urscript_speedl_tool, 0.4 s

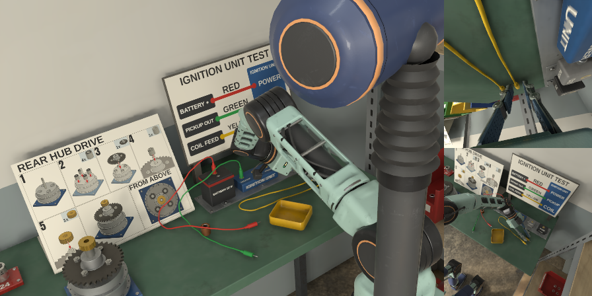R 186 838 1277, 72 64 27, -35 0 94, 27. Base. Camera 861, -6 49 87, 99 12 0

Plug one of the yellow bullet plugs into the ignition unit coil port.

speedl(in_tool([0.001, 0.002, 0.007, 0.00, 0.00, 0.00]), a=5)
rq_move(205)
set_base([0.000, 0.000, 0.000])
